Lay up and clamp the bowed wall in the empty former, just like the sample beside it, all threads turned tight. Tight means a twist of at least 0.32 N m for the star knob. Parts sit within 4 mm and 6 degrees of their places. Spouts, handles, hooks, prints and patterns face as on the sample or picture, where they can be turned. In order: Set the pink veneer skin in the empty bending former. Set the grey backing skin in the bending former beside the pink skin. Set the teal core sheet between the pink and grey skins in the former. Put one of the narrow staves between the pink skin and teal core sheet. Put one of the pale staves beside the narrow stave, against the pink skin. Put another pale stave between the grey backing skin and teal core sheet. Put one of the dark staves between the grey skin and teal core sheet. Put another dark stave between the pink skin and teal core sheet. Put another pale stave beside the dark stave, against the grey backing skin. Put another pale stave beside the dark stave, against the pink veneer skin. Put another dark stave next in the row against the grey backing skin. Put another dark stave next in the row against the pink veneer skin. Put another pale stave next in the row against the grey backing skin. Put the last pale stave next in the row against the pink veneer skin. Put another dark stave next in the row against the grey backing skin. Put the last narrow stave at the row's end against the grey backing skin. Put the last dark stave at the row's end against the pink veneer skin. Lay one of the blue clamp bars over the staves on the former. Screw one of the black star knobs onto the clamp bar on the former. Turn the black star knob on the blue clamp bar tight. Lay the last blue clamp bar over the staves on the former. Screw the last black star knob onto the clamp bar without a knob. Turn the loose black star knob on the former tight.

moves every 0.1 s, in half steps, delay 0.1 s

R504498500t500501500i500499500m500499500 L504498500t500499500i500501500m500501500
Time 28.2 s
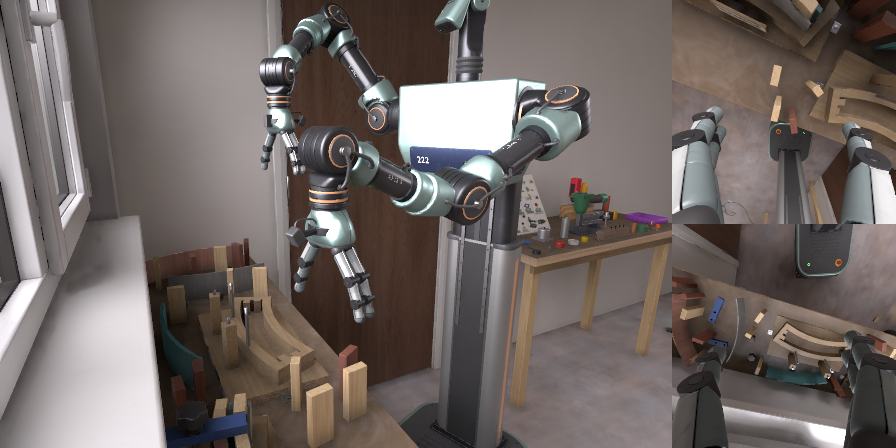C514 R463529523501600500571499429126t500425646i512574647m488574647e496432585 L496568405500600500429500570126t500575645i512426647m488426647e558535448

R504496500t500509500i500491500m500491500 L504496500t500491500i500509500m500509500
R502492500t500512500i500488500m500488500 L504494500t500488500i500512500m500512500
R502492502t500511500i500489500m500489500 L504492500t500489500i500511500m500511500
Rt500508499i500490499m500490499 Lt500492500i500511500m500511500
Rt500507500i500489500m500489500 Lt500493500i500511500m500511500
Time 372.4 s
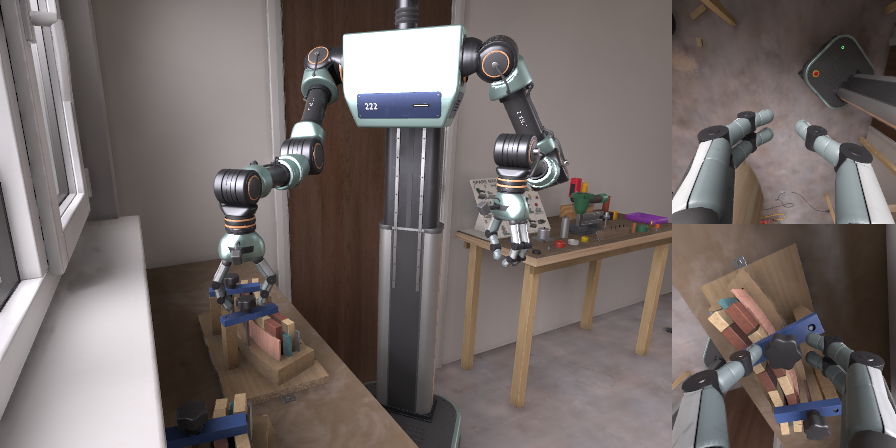C514 R452589447500600500403500477048t500467645i512532647m488532646e477523523 L592574469500600501468499595023t500521645i512481646m488481646e640533530

R500498502500382500500
R500498502500384500500
R500498502500382500500
R500498502500382500500
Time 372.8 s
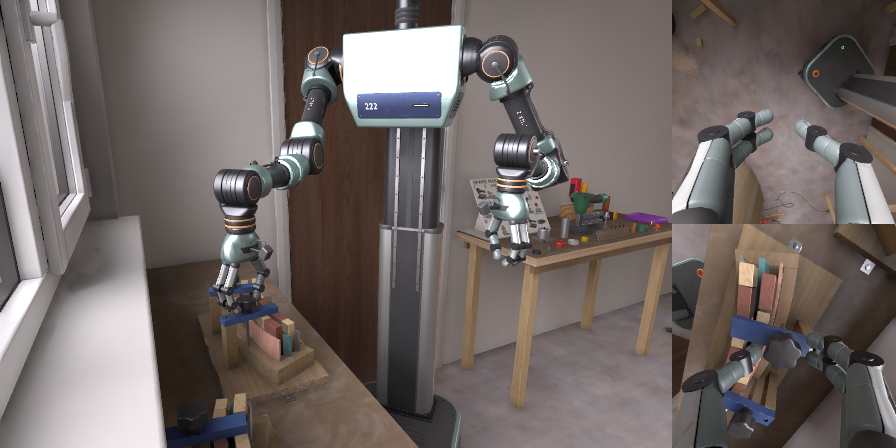C514 R452589447500600500451500413048t500467645i512532647m488532646e477523523 L592574469500600501468499595023t500521645i512481646m488481646e640533530

R502498504500380500500
R502498504500384500500
R500498504500384500500
R500498502500386500500
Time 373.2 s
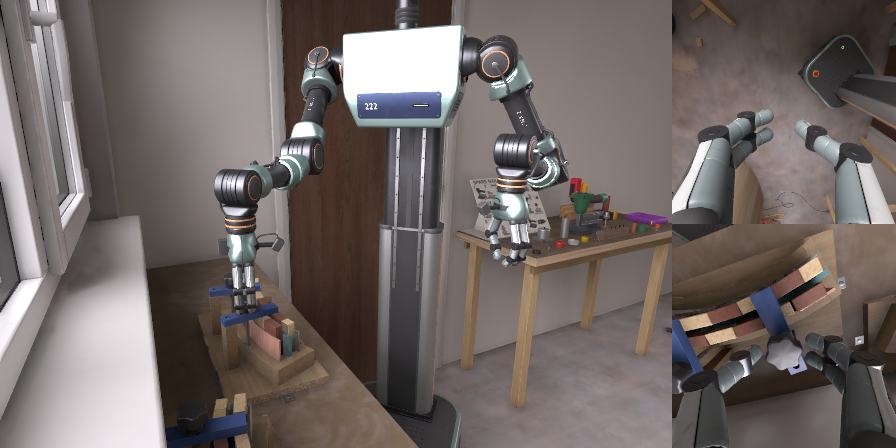C514 R452589447500600500531500405048t500467645i512532647m488532646e478523523 L592574469500600501468499595023t500521645i512481646m488481646e640533530

R500498502500384500500
R500498502500382500500
R500498504500384500500
R500498504500382500500
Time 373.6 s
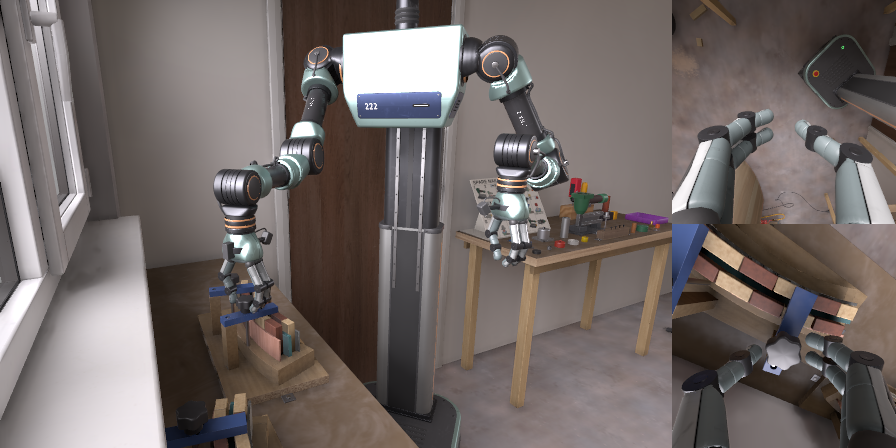C514 R452589447501600500590499457048t500467645i512532647m488532646e477523523 L592574469500600501468499595023t500521645i512481646m488481646e640533530

R500498504500382500500
R500498502500382500500
R500498502500382500500
R500498502500384500500
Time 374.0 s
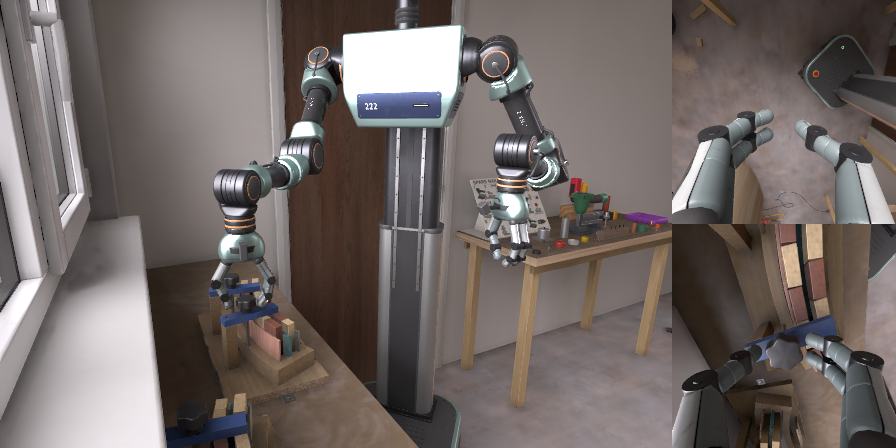C514 R452589447501600500592499538048t500467645i512532647m488532646e477523523 L592574469500600501468499595023t500521645i512481646m488481646e640533530

R500498504500408500500
R500498504500450500500
hold
R500498502
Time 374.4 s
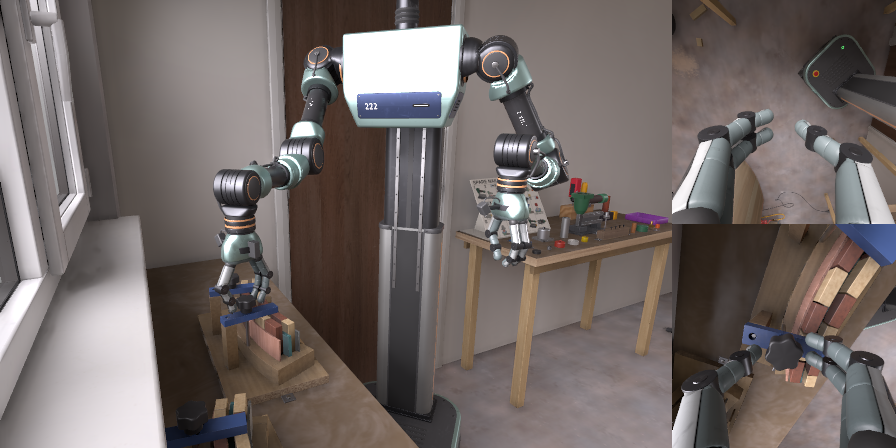C514 R452589448501600501561499579048t500467645i512532647m488532646e477523523 L592574469500600501467499595023t500521645i512481646m488481646e640533530

Rt500505500i500495500m500495500
hold
Ri500495500m500495500
Rt500505500i500495500m500495500
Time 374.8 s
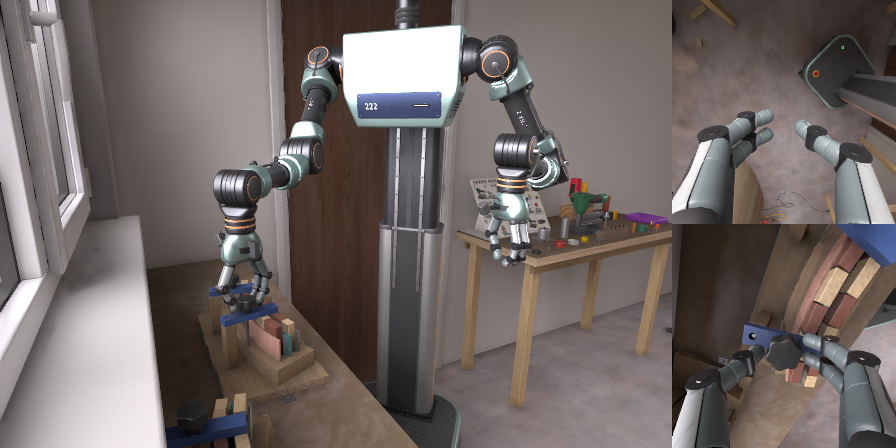C514 R452589448501600501561499579040t500470645i512528647m488528646e477522522 L592574469500600501468499595023t500521645i512481646m488481646e640533530

Rt500505500i500495500m500495500
Rt500505500i500495500m500495500
Rt500499500i500495500m500495500
Ri500495500m500495500
